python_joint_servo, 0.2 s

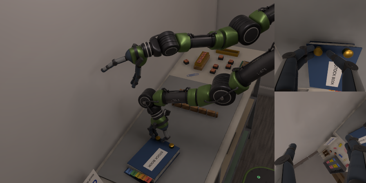R joints -48 65 38 -26 -21 -158, 717 422 480, 56 40 -73, -54 -49 -69, 126, tips 0 -75 145, 12 74 147, -12 74 146. L joints 9 37 42 -14 -110 -24, 612 329 69, 10 -2 -99, -97 23 -10, 30, tips 0 24 146, 12 -24 146, -12 -23 146. Torso joints 782. Base. Camera 97 1275 1243, 42 -65 -63, -88 -47 -10
right.servo_j([-0.833, 1.132, 0.658, -0.448, -0.365, -2.761])
right.gripper.move(0.126)
right.move_thumb(0.000, -0.075, 0.145)
right.move_index(0.012, 0.074, 0.147)
right.move_middle(-0.012, 0.074, 0.146)
left.servo_j([0.162, 0.637, 0.737, -0.240, -1.918, -0.412])
left.gripper.move(0.030)
left.move_thumb(0.000, 0.024, 0.146)
left.move_index(0.012, -0.024, 0.146)
left.move_middle(-0.012, -0.023, 0.146)
torso.move(0.782)
base.move(0.000, 0.000, 0.000)

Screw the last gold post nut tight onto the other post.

right.move_index(0.012, 0.074, 0.146)
right.move_middle(-0.012, 0.074, 0.147)
left.servo_j([0.205, 0.649, 0.718, 0.104, -1.949, 0.179])
left.gripper.move(0.031)
left.move_index(0.012, -0.024, 0.147)
